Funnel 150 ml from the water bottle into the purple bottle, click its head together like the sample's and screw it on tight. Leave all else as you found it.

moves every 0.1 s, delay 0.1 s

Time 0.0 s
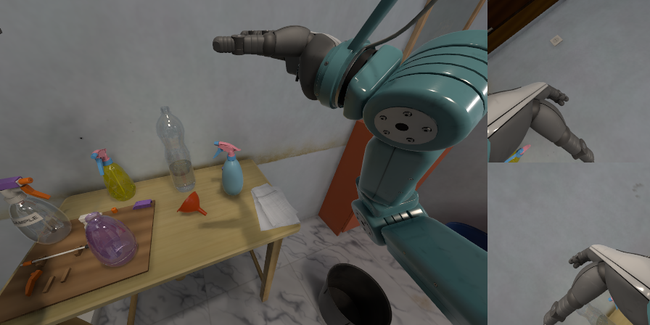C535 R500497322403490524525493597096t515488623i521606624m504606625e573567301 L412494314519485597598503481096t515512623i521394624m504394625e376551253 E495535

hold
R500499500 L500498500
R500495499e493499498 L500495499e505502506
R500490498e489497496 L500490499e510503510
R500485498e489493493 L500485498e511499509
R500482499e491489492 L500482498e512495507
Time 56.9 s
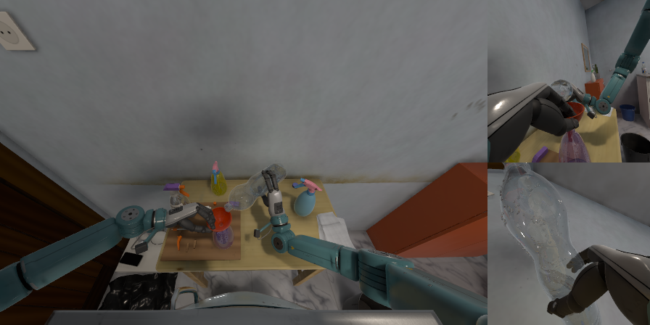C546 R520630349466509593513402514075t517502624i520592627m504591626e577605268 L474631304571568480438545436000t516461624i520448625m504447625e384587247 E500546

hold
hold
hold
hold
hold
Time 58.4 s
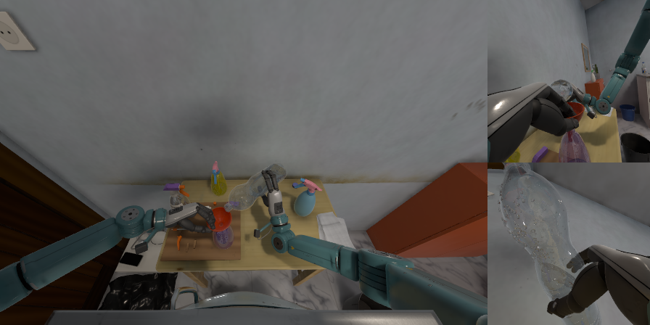C546 R520630349466509593513402514075t517502624i520592627m504591626e577605268 L474631304571568480438545436000t516461624i520448625m504447625e384587247 E500546

R500495501498502503500
R501493503496503506500
R502496505493504510500
R502501507491504512500
R501504508490505514500
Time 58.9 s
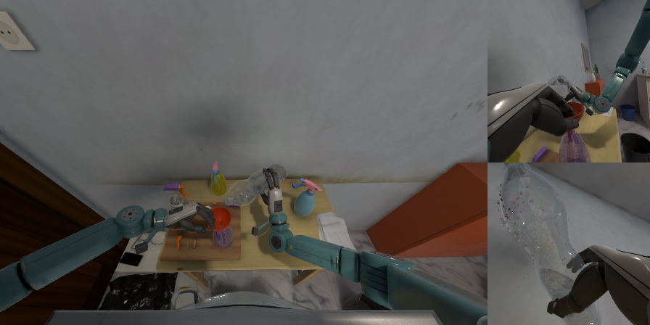C546 R520628351468512594523405520075t517502624i520592627m504591626e577606267 L474631304571568480438545436000t516461624i520448625m504447625e384587247 E500546

R502504508490506514500
R502504508490506513500
R503504508490505513500
R502504507490505513500
R502504507490505514500
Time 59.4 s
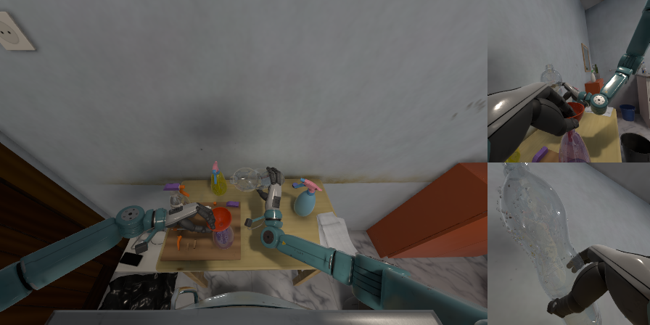C546 R522631355473523593548419534074t517502624i520592627m504591626e573607265 L474631304571568480438545436000t516461624i520448625m504447625e384587247 E500546

R502504508490505514500
R503504508490506513500
R502504508490505513500
R503504508490505513500
R503504508490505513500e495499503
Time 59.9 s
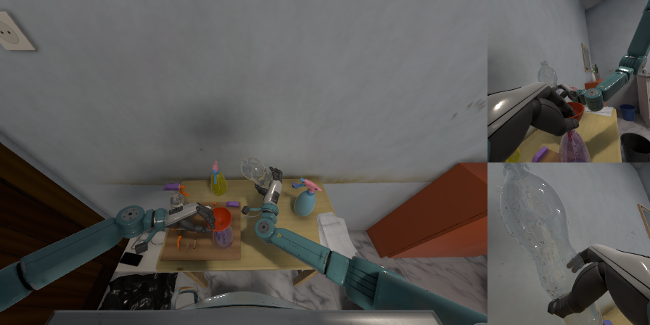C546 R523635359474534590570442542074t516502624i520592627m504591626e570608263 L474631304571568480438545436000t516461624i520448625m504447625e384587247 E500546

R503504507489506513500e495499503
R503504508489506514500
R503504508490505514500
R503504508490505513500
R503504508490505513500
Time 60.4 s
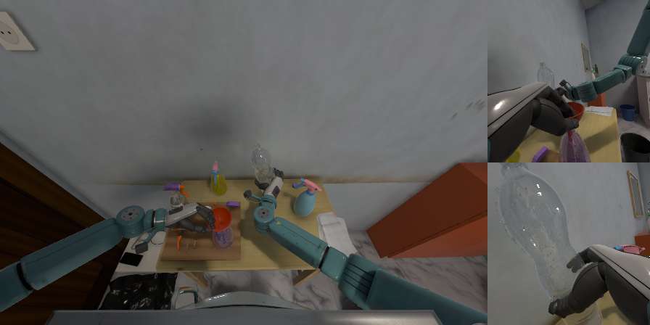C546 R524638364472545585586471543074t515503624i520592627m504592626e567608264 L474631304571568480438545436000t516461624i520448625m504447625e384587247 E500546

R503504508490505514500
R503506507490505513500
R502513505493503509500
R501520502496502504500
R501515500
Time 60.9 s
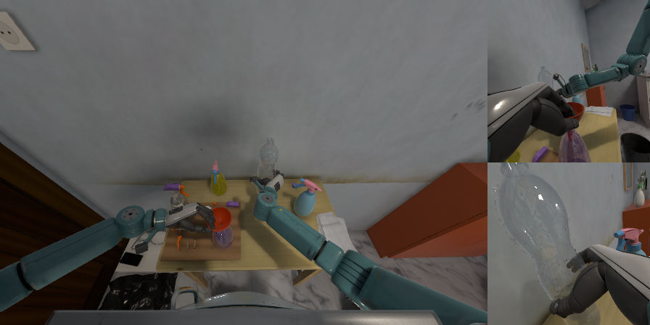C546 R525643367468552579592499538074t514504624i520592626m504592626e564608266 L474631304571568480438545436000t516461624i520448625m504447625e384587247 E500546

R500505500
hold
hold
hold
hold
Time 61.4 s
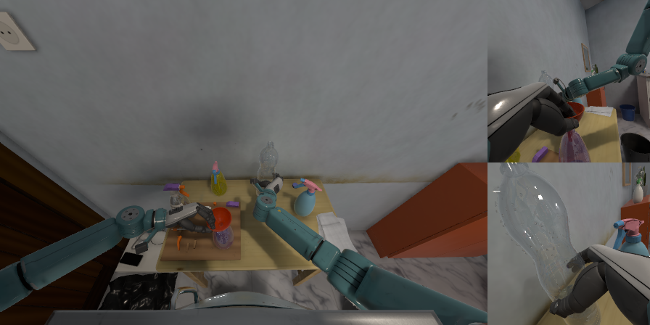C546 R526647368468553579593500537074t513504624i520592626m504592626e562608266 L474631304571568480438545436000t516461624i520448625m504447625e384587247 E500546

hold
hold
hold
hold
Rt504523499i500491501m500490499
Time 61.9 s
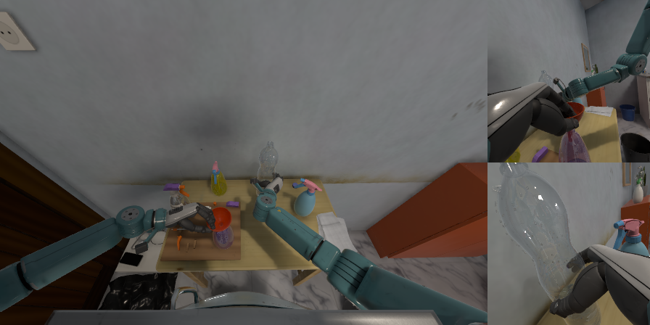C546 R526647368468553579593500537074t513504624i520592626m504592626e562608266 L474631304571568480438545436000t516461624i520448625m504447625e384587247 E500546

hold
R499504500502500501500
R498511500504500501500
R497514501505500500500
R498513501505500500500
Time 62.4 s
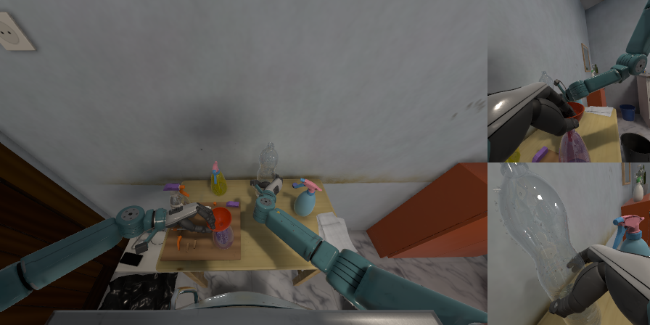C546 R525649368468551580593499538074t514504624i520592626m504592625e561608266 L474631304571568480438545436000t516461624i520448625m504447625e384587247 E500546

R498508500
hold
hold
hold
hold
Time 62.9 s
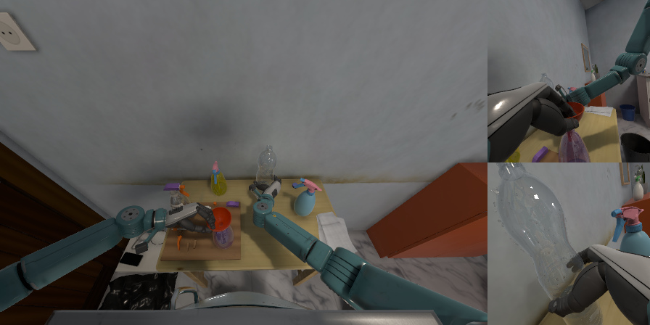C546 R524652369468546583593497538074t517504624i521592627m504592625e558607268 L474631304571568480438546436000t516461624i520448625m504447625e384587247 E500546

hold
R500506500500500501500t499513500i500495501m500495500
Rt500501500i500499500m500499500
Rt500499500i500501500m500501500
Rt499499500i499501500m500501500
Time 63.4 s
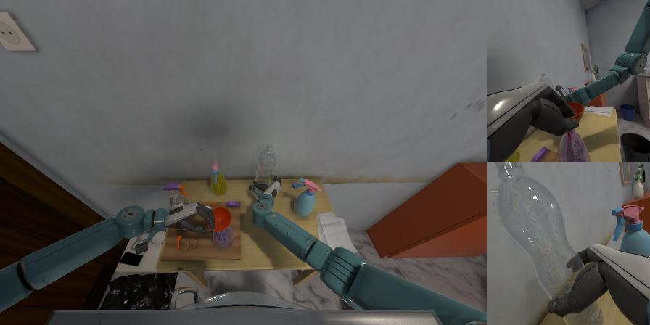C546 R524652369467545583593498538076t518503624i521593627m504593625e558607268 L474631304571568480438546436000t516461624i520448625m504447625e384587247 E500546

Rt499500500i500502500m500502500
R501502500499500500500t499499500i500502500m500503500
Rt498491500i500507499m500508500
R501501500t498486498i500509498m500512500
Rt498487497i500509497m500509500
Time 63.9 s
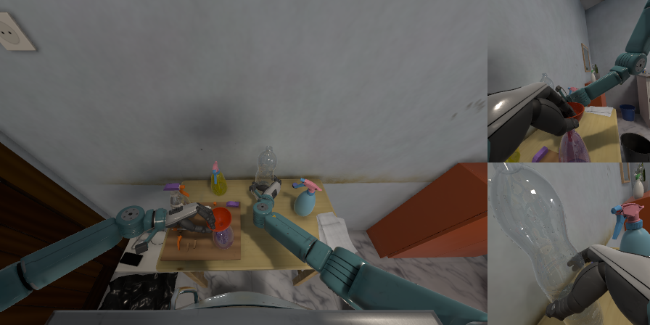C546 R524653369467546582593498538088t517496624i521599626m504597625e558607267 L474631304571568480438546436000t516461624i520448625m504447625e384587247 E500546

Rt498493497i500506498
Ri500505498
Rt500502501
Rt501504502i500501500
Ri500499500
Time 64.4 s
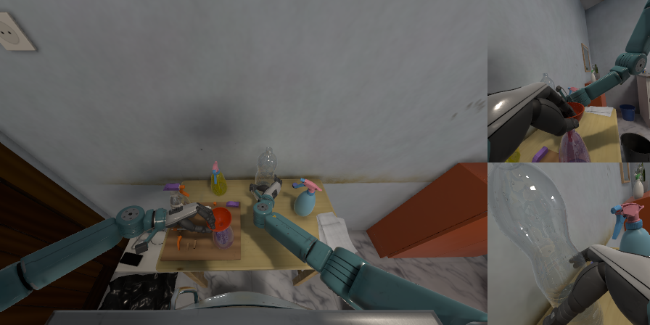C546 R525653368467546582593498538096t514483621i521608623m504606625e558607267 L474631304571568480438545436000t516461624i520448625m504447625e384587247 E500546

hold
Rt500503501i500499501
R502495497 L500496500
R505486490i500499501e517505491 L500487500
R507476484 L500480500
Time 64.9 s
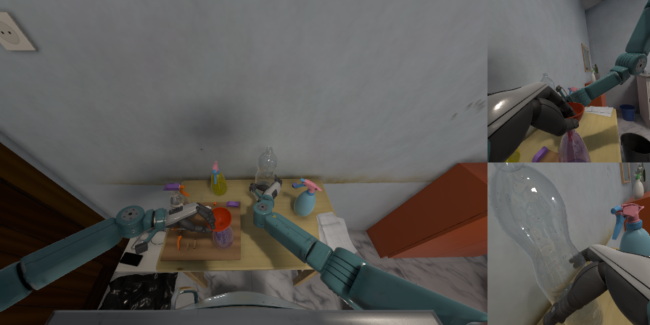C546 R525653368467546582593498538096t515487623i521607624m504606625e559607267 L474631304571568480438545436000t516461624i520448625m504447625e383586247 E500546

R507471482 L501476500
R507466482 L501474501
R506459483t500499500 L502471503500499499500
R505460481500497499500e524501488 L509469510e495486514
R503472475500491497500e531499486 L519470522499498500500
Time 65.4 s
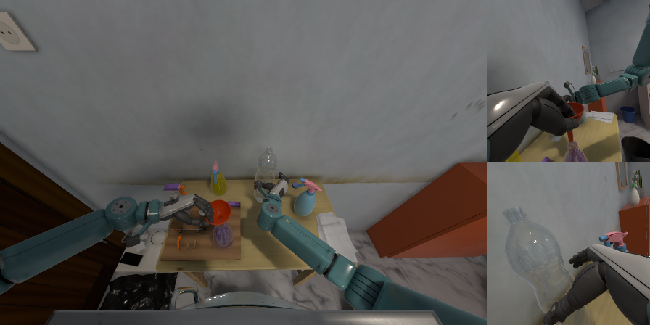C546 R528636359467547582593498538096t515488623i521606624m504606625e570610259 L474618305571568481439546436000t516461624i520448625m504447625e379580248 E500546

R499494470501485496500e536498481 L527471532499497500500
R495519468501479495500 L531471536499497500500
R492536467500475493500 L531472536499497500500
R490542466500474493500 L530471537499496501500
R487541466500474494500e525492489 L530471537499496501500
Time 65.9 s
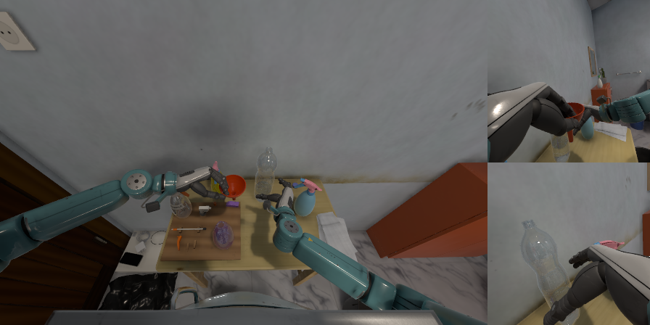C546 R526637343449550570577491563096t515487623i521606624m504606625e588609249 L487603320572568482441544432000t516461624i520448625m504447625e384575267 E500546

R481537465499474496500e519492495 L531471537499496500500
R474530467497474498500 L531472536499496500500
R466522468495475501500 L530472536500496500500
R460516470494476503500 L530472537500496500500
R458513471494476504500e493502505 L530472537499496500500
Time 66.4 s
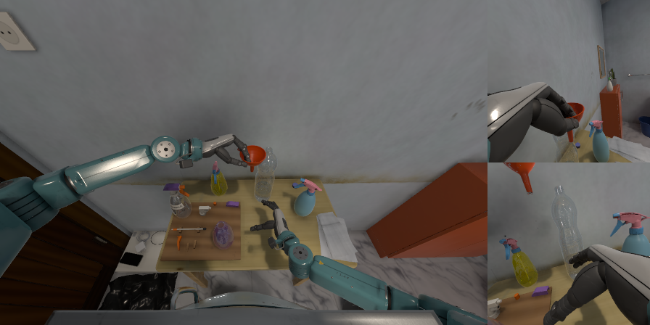C546 R514655324426555539540490591096t515487623i521606624m504606625e596606246 L503588340572568486445543428000t516461624i520448625m504447625e397567287 E500546

R461510474494479503500e491503507 L530472536499496501500
R469507479495483503500e492502509 L529473535
R479505486497488502500 L524483529500497500500
R491503494 L514503518
R497500499 L505515507
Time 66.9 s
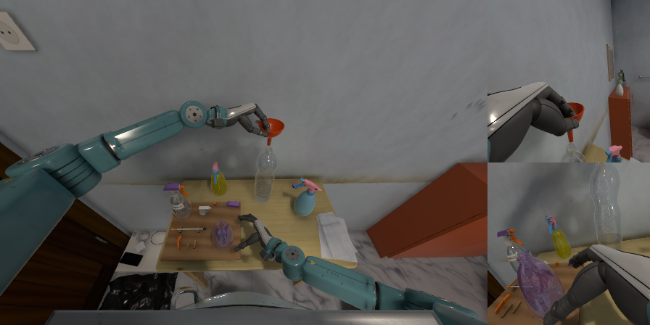C546 R496660311415553507508500600096t515487623i521606624m504606625e592607250 L518575358572568489449541424000t516461624i520448625m504447625e416559300 E500546

L501512501
L500503500
hold
hold
hold
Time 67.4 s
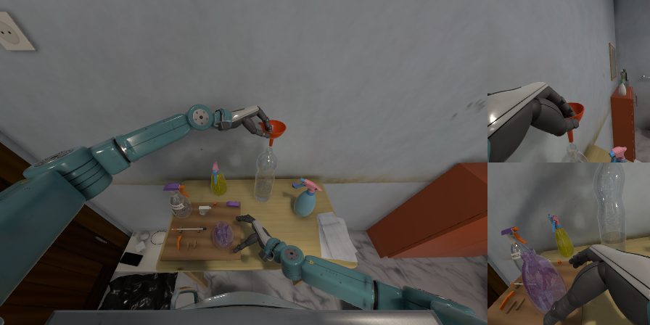C546 R495660310415553506507500600096t515487623i521606624m504606625e592607250 L520578360572568489450541424000t516461624i520448625m504447625e418562300 E500546

R491505500 L497507498e496500499
R482511501 L496514497501500500500e495504497
R477514501 L496518497e498510496
R477513501e470511492 L499519498
R478513501e470510491 L500519500
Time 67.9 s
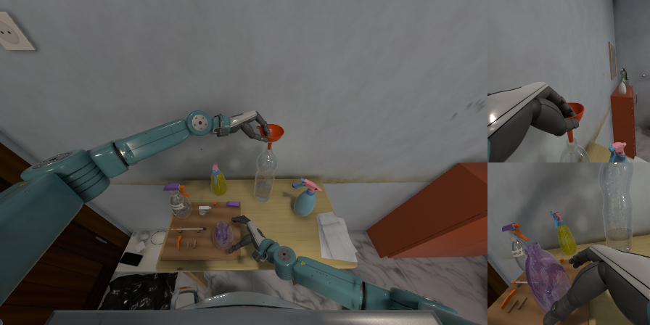C546 R489663311415553506507500600096t515487623i521606624m504606625e585610250 L519583359572568490450542424000t516461624i520448625m504447625e417564299 E500546

R481512501e473508493 L501518500
R489507501e484504496 L500511500
R496503500
L500500500
hold
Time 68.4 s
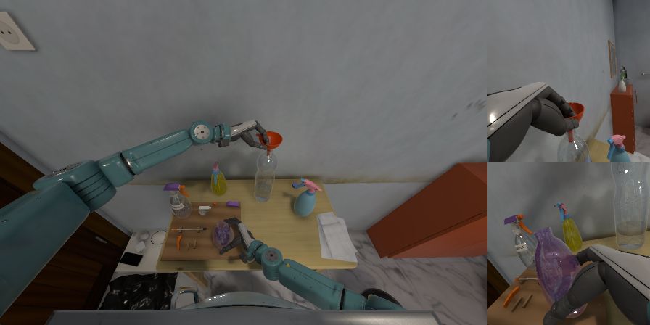C546 R482668311415553506507500600096t515487623i521606624m504606625e574613246 L519590359573568490450542424000t516461624i520448625m504447625e418568298 E500546

hold
Rt500505501i500493501m500497500
Rt500507501i500491501m500495500
Rt500506501i500492501m500495500
Rt500504501i500494500m500495500
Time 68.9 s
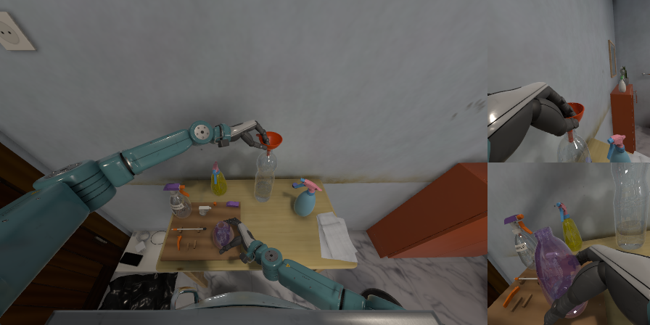C546 R482668311415553506507500600096t515491623i521599625m504603625e574613246 L519590359572568490450542424000t516461624i520448625m504447625e418568298 E500546

Rt500499501i500494500m500495500
Ri500498500m500495500
Ri500501500m500495500
Rm500495500
Rm500495500
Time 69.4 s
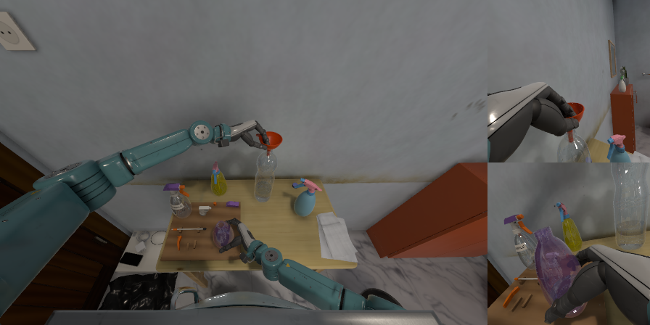C546 R482668311415553506507500600088t515492624i521594625m504596625e574613246 L519590359572568490450542424000t516461624i520448625m504447625e418568298 E500546

Rm500499500
Rt500507502i500495501m500498500
Rt500515503i500490501m500497500
Rt500521503i500486501m500494500
Rm500494500
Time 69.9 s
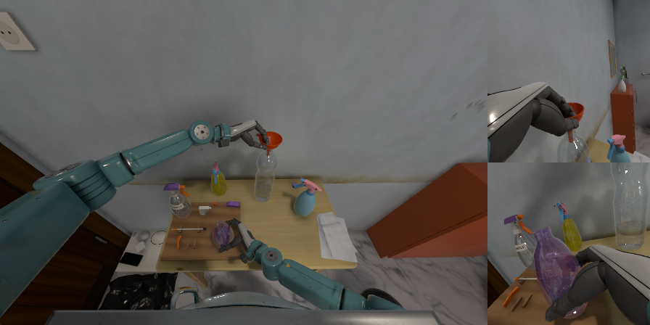C546 R482668311415553506507500600081t515496625i521591626m504592625e574613246 L519590359572568490450542424000t516461624i520448625m504447625e418568298 E500546

R500497500t501514501i500489500m500493500
R500483501i500489500
R501468502501501500500i500489500m500493500
R509462502503504498500t501514501
R517463503505507495500e526490510
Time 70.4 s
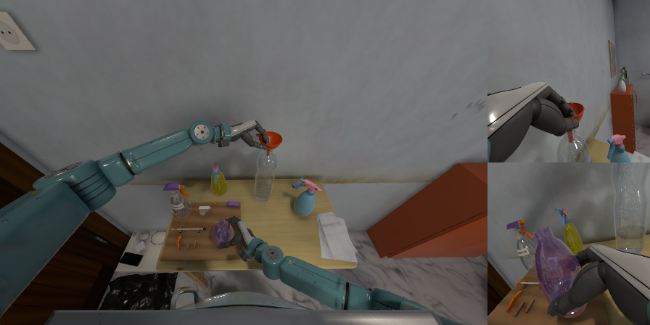C546 R482662312415553507508499600074t515501626i521588626m504590626e579611251 L519590359572568490450542424000t516461624i520448625m504447625e418568298 E500546

R523468505507509493500
R526473507508511492500 L500500500
R527476507509513492500
R527476507509513491500
R527476508509513491500e508498494
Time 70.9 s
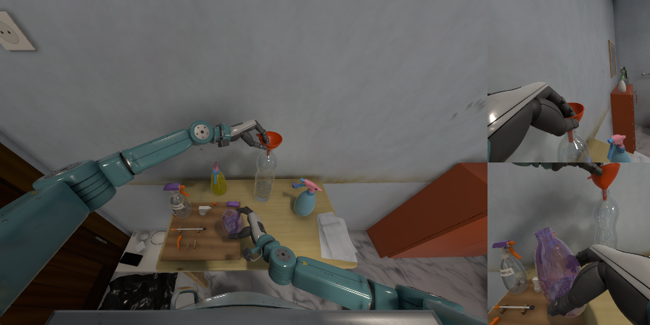C546 R494646315426561528524485596073t514501626i521588626m504589626e589608250 L519590359572568490450542424000t516461624i520448625m504447625e418568298 E500546

R527476508509512491500t502514501i500490500m500494499
R527477508509512492500
R527477508509513492500
R527477508509513491500
R526477508509513491500e502499498
